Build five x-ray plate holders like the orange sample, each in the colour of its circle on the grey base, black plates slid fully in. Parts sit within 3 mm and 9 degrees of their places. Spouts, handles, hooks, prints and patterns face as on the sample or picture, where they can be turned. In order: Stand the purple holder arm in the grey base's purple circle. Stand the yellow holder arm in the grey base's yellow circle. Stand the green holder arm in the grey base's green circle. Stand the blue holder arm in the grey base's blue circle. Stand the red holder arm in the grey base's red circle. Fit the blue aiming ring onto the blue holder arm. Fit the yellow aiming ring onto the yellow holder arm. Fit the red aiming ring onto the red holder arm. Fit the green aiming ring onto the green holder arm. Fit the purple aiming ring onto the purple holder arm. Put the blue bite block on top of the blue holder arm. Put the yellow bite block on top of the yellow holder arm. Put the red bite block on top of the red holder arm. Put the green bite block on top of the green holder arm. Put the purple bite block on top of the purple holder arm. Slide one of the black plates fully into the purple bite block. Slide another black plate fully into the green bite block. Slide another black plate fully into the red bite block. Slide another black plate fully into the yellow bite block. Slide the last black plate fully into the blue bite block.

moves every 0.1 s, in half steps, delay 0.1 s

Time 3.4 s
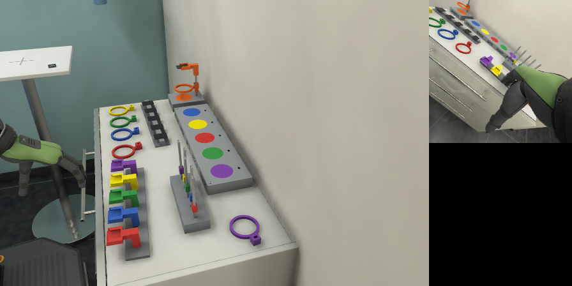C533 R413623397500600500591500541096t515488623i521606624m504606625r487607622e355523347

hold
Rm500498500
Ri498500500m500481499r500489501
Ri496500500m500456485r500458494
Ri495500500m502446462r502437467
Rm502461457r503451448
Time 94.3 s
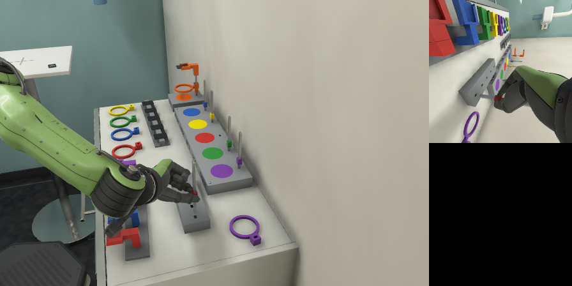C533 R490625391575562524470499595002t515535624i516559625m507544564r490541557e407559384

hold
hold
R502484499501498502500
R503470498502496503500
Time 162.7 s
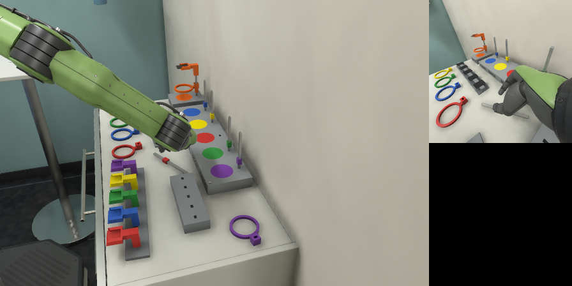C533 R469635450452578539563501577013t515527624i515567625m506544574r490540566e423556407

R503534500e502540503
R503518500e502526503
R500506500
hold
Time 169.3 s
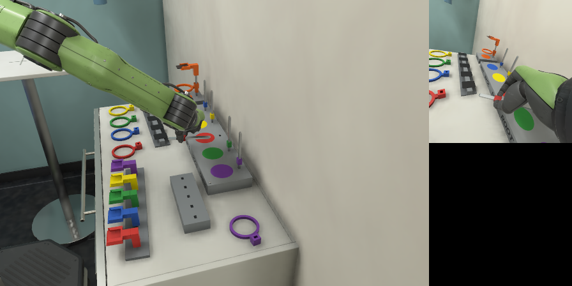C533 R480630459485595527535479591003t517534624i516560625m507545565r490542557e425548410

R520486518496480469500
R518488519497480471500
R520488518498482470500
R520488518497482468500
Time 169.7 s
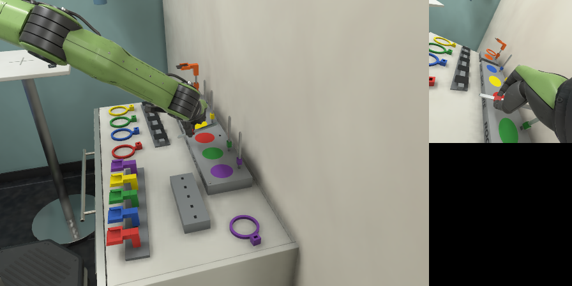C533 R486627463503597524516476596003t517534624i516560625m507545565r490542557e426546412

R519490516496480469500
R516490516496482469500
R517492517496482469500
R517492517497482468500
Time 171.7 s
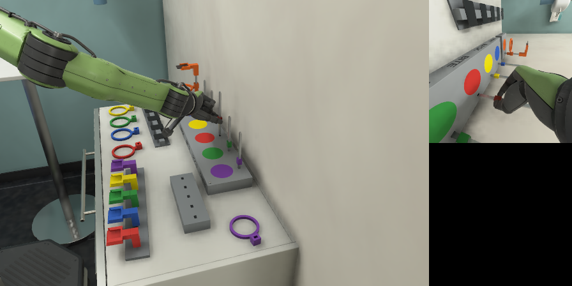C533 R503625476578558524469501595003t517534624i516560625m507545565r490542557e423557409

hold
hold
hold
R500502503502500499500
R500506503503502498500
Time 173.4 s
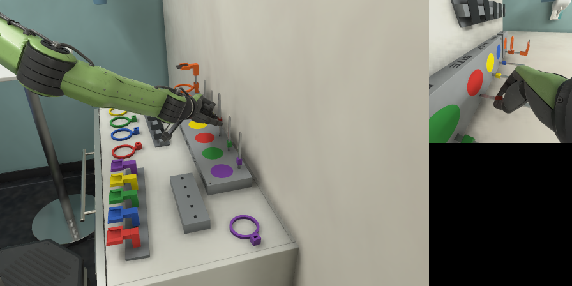C533 R504627476580556524472500596002t517535624i516559625m507545563r490543557e421561409

R500500500t502510497i501490496
R500496500500500503500t502509497i501491497
R500492500498498504500
R500490500498498504500t501505498i501495498
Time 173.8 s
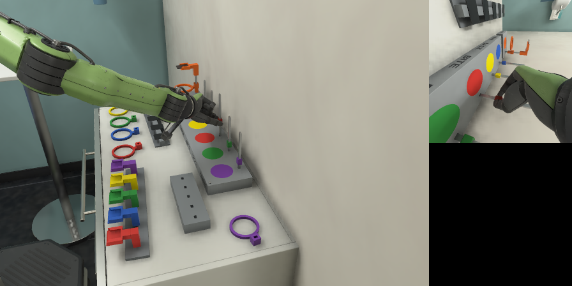C533 R504627476579557524472500596002t518535624i516559624m507545563r490543556e422560409

R499490498498498504500t498502499i500498499m500500501r500500501
R499492498m500500503r500499502
Rr500499503
R500498500500500500500t500503500m500499503
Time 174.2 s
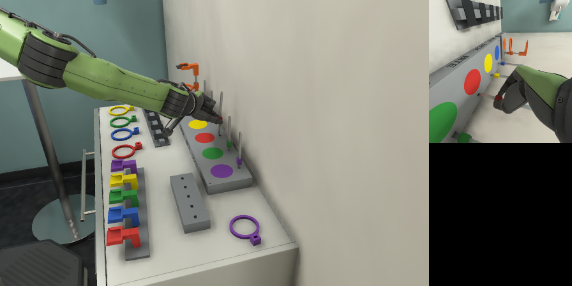C533 R504625476577559524470500595003t517534624i516560624m507545564r490542557e423557409

hold
hold
R497498500
hold
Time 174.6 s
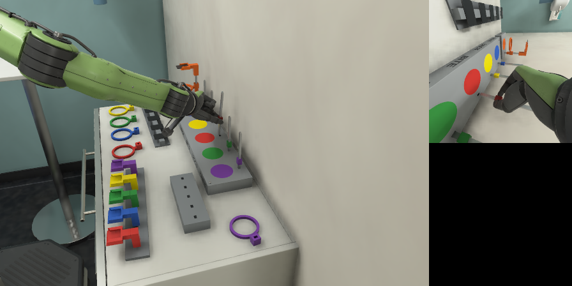C533 R504625476577559524470500595003t517534624i516560624m507543567r490542559e423557409

hold
hold
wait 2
R500500500t500503499m500500501r500499501
R500502500
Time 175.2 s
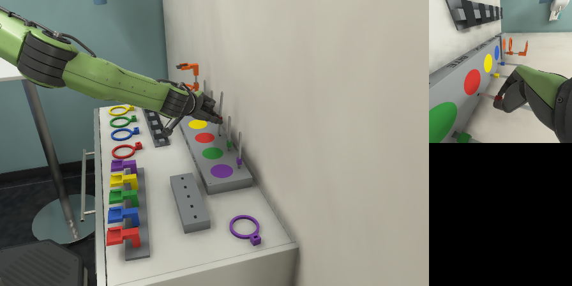C533 R503625476577559524470500595002t517534625i516560624m507543567r490542559e423557409

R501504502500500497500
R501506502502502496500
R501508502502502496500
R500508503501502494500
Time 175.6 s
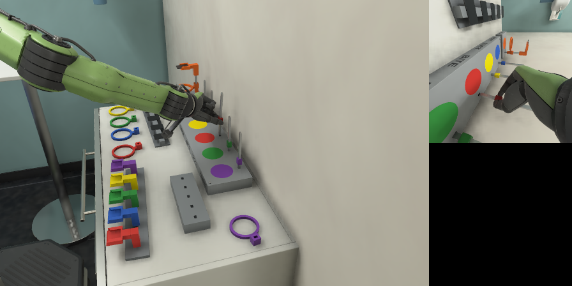C533 R504626476579557524471500596002t517534624i516560624m507543567r490541560e422559409

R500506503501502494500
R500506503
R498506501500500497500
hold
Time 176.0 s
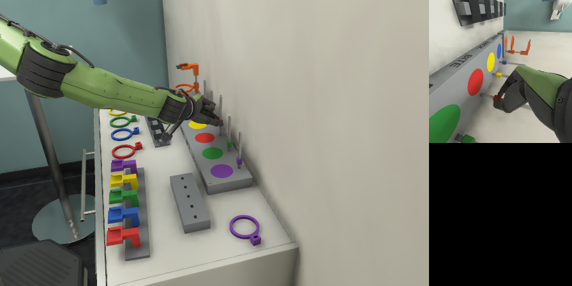C533 R504627476581554523472500596001t517535624i516559624m507543567r490541560e421562409

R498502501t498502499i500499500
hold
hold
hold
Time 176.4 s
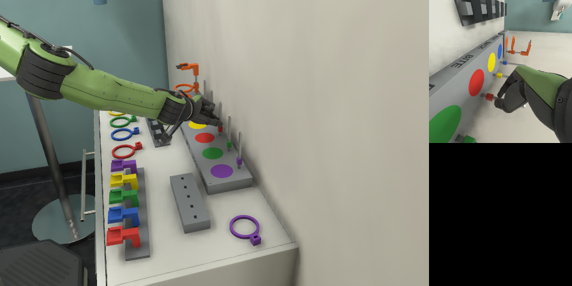C533 R504628476581554524472500596000t515537623i516558624m507543567r490541560e421563409

Rt500499500i500501500m499500501r500500501
Rt500494501i500505501m499500502r500500503
Rt500488501i499510501m500500502r500499505
R497498500500498500500t500487501i499511501m500500502r500499505
R492494496500490503500m500500502
R485490493497484507500m500500502
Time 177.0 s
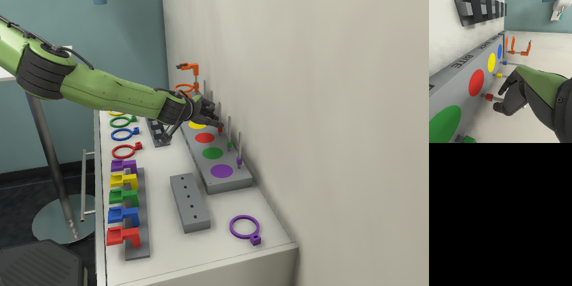C533 R503628477581554524471500596014t515527624i515567625m506543570r490540565e421563409

R479484490496478512500m500500502
R472480488497474517500m500500502
R478482489501478516500m500500502
R485486493505488514500m500500502
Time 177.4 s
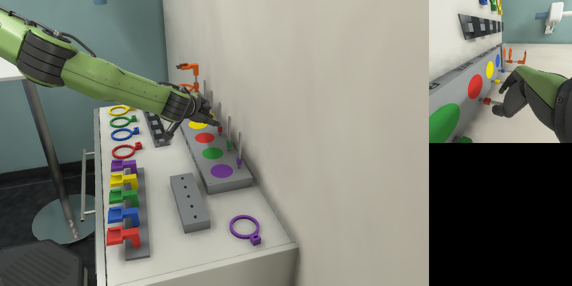C533 R499625475571561535457499590019t515523624i515571625m506543572r490540566e423555409

R493492497504494509500
hold
hold
hold
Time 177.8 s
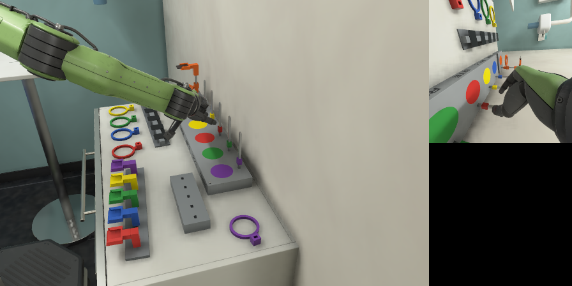C533 R497623474565565541451494587020t515522624i515571625m506543574r490540566e424553410

hold
R500494500
R500482500e500482500
R500464500e500466500
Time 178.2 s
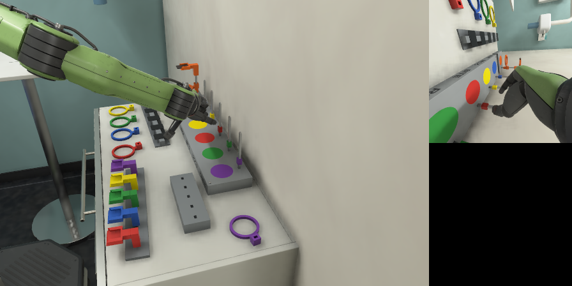C533 R497623474564565541451494587020t515522624i515571625m506543574r490540566e424553410

R498452501e501456502
R497448500e501452502
R497452500e500454500
R497464500e499462498
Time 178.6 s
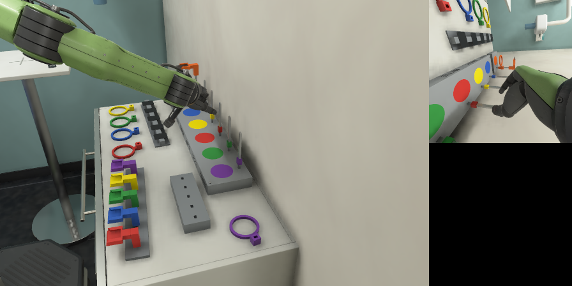C533 R497614474564565541451493587020t515522624i515571625m506543574r490540566e424544410

R497482500e498478497
hold
hold
hold
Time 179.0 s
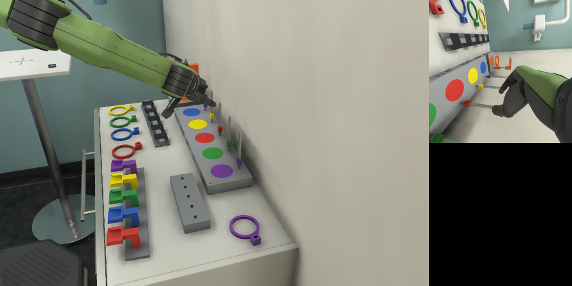C533 R496609474565565541451494587020t515522624i515571625m506543574r490540566e424539410

R501498502
hold
R486504505497496500500
R469514512492488499500
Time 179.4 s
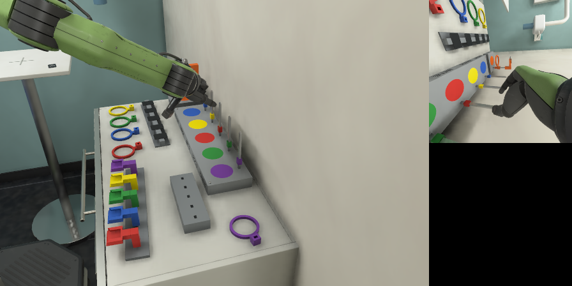C533 R497609474565565541451494587020t515522624i515571625m506543574r490540566e424539410

R449524518486478498500
R429534525482472498500
R416540529482472495500
R410542531484474494500
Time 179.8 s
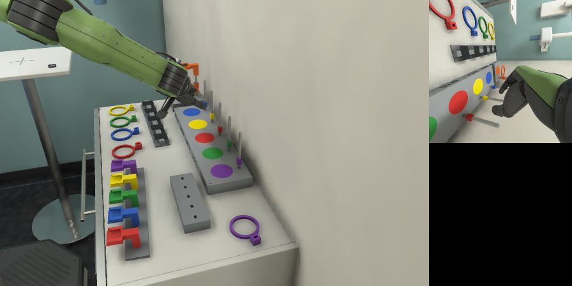C533 R486614478560568543439502580020t515522624i515571625m506543574r490540566e425535410

R408544532488482494500
R408542532492490491500
R410538528496498491500
R414534523499506491500
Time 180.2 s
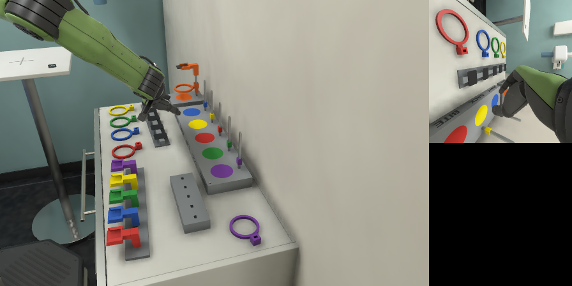C533 R464625486558568545430515570020t515522624i515571625m506543574r490540566e424536408

R417530521503516493500
R422524520505524497500
R428520519508530501500
R432520518511532505500
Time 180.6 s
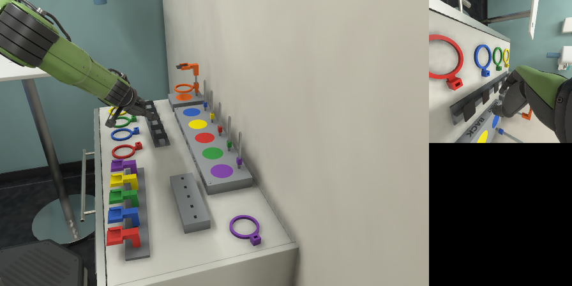C533 R447631490567564537441515579020t515522624i515571625m506543574r490540566e413550399

R444522514511532509500
R455526512511532512500
R471528508509528513500
R489526505505524511500
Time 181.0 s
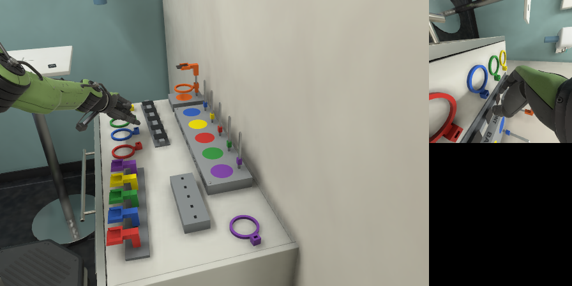C533 R436636492570566527459507591020t515522624i515571625m506543574r490540566e400565396

R500518503502514506500
hold
R500500500501500502500
hold
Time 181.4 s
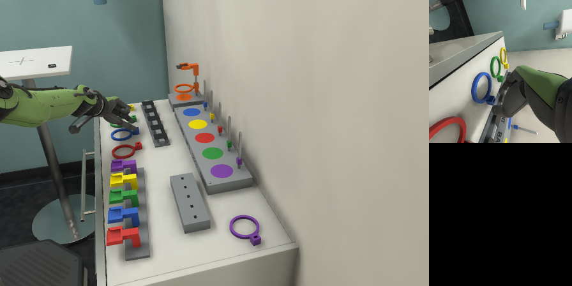C533 R435640493569569521469502595020t515522624i515571625m506543574r490540566e393572397

R500500500500500500500
R500500500
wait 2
R502504499
R503510500502502499500
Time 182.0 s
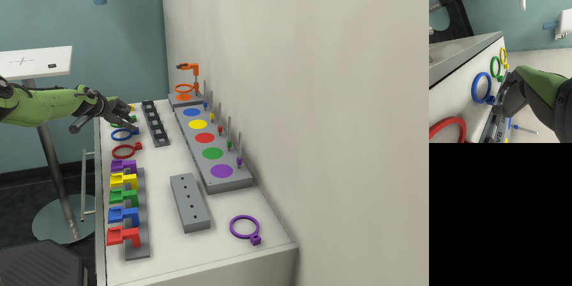C533 R435640493569569521469502595020t515522624i515571625m506543574r490540566e393572397

R506518501503502498500
R507522503502502496500t500504500i500496500
R506518501t500505500i500495500
R504512502502502499500t500505500i500495500
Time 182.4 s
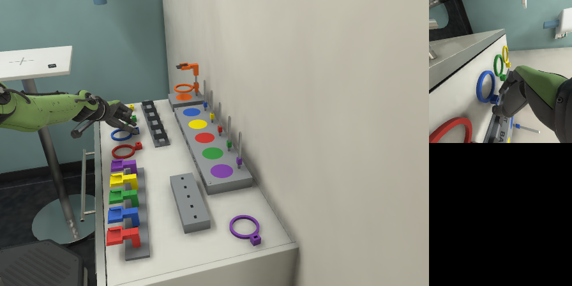C533 R436643493570568521470501596018t515523624i515570625m506543574r490540566e390576398

R503508500t500504500i500495500
Rt500504500i500495500
Rt499504500i500495500
Rt500504500i501494500
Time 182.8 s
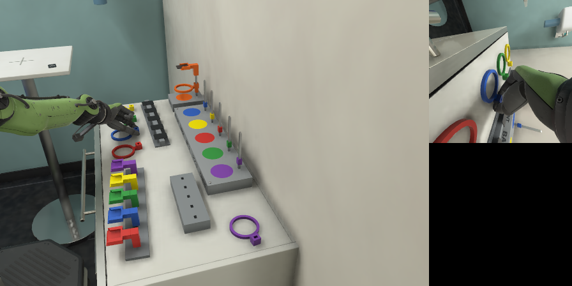C533 R437645493571567521471500596009t515529624i515564626m506543574r490540566e388578399

Rt500504500i501494500
Rt500503499i500496499
Rt501508497i501493497m500500498r500501498
Rt501512496i501489496m500500497r500500497
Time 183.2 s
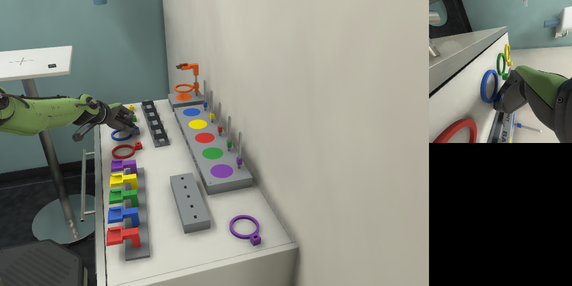C533 R437645493571567521471500596006t515531625i515560626m506543574r490540566e388578399

Ri502490496m500500497r500500497
Ri502489496m500500497r500500497
R500498500m500500497r500500497
R500490500m500500497r500500497e500490500
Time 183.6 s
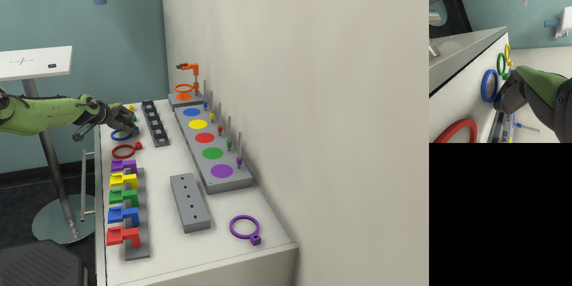C533 R437645493571567521471500596005t515532624i516560625m507543571r490540562e388578399

R498478501e498478501
R498470501t501512497m500500497r500501497e498472501
R499476498e498476501
Rm500500497r500501498e498490501
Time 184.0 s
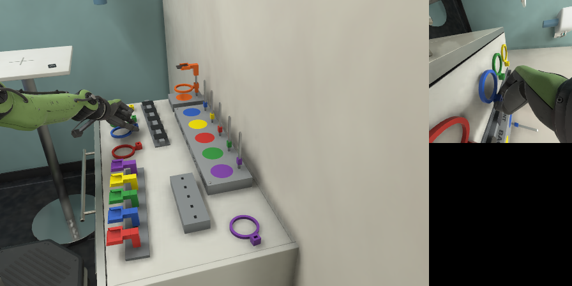C533 R437641493571567521471500596005t515532624i516560625m507544567r490541559e388574399

R500500500
Rm500501498r500501499
hold
hold
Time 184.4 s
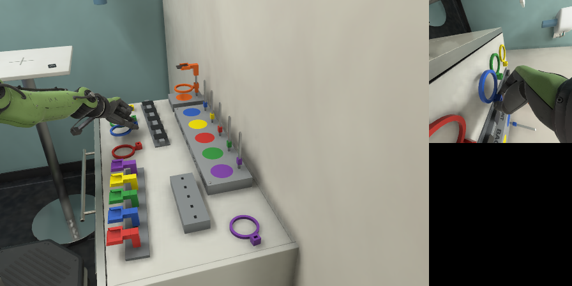C533 R437640493571567521471500596005t515532624i516560625m507544564r490542557e388572399

R498484501498500501500
R500470500497498502500
R500464500495498503500
R501468502495498503500
